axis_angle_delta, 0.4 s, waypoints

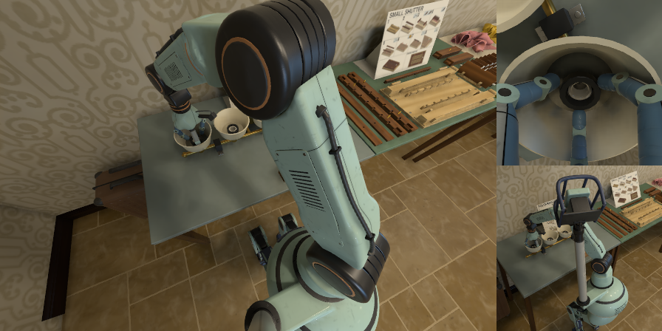R 482 226 111, -1 0 -100, -57 82 0, 50, tips 0 -33 147, 28 16 147, -29 17 147. Base. Head -22 62. Camera 36 186 625, 44 -18 -88, -38 -93 0

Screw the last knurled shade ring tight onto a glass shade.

position: 0.0 0.0 0.0; rotation: 0.07 0.10 -0.99 0.2; gripper: 2.8; thumb: 0.0 1.1 -0.3; index: -1.1 -0.6 -0.4; middle: 1.2 -0.6 -0.3
base: 0.0 0.0 0.0
